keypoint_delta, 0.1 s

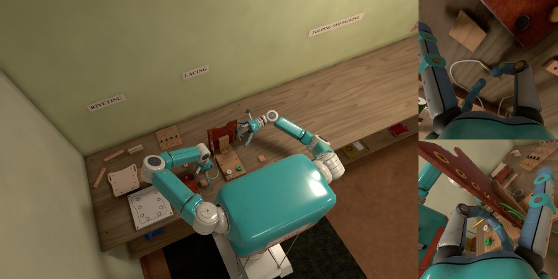R 90 1211 805, -91 14 -39, 13 99 5, 0, tips 0 -6 112, 90 0 114, 0 7 112, -89 0 114. L -98 1357 655, -1 100 0, -95 -1 -31, 16, tips 0 15 111, 97 0 108, 0 -15 111, -96 0 109. Base. Camera 1379, -4 84 54, 100 5 0

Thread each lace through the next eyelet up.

R500500500t500502499i500500500m500496498r500500500 L500501500496499499504499501t500500500i500500500m500500500r499500499 B500500500
